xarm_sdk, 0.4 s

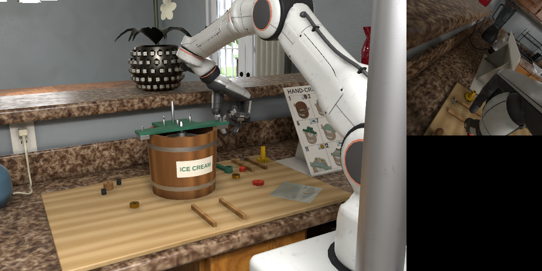R 763 -113 137, 2 0 -100, -1 -100 0, 3, tips 21 49 176, 22 84 178, 9 62 105, -14 57 93, -30 56 84. Base. Camera -346 516 430, 88 -42 -24, -44 -90 -3
arm.set_servo_cartesian([762.8, -112.8, 137.5, -179.8, -1.1, -0.6])
arm.set_gripper_position(18)
arm.move_thumb(21.3, 48.9, 175.7)
arm.move_index(22.3, 84.0, 177.6)
arm.move_middle(9.1, 62.1, 105.2)
arm.move_ring(-13.9, 56.9, 93.0)
arm.move_little(-30.5, 55.5, 84.2)
base.move(0.0, 0.0, 0.0)

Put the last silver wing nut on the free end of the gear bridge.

arm.set_servo_cartesian([788.4, -173.3, 75.6, -180.0, -0.7, 3.7])
arm.set_gripper_position(36)
arm.move_thumb(21.1, 46.9, 176.2)
arm.move_index(21.6, 86.6, 178.1)
arm.move_middle(9.0, 62.0, 105.7)
arm.move_ring(-14.0, 57.0, 93.5)
arm.move_little(-30.2, 55.6, 84.8)
base.move(-0.1, 0.0, 0.0)
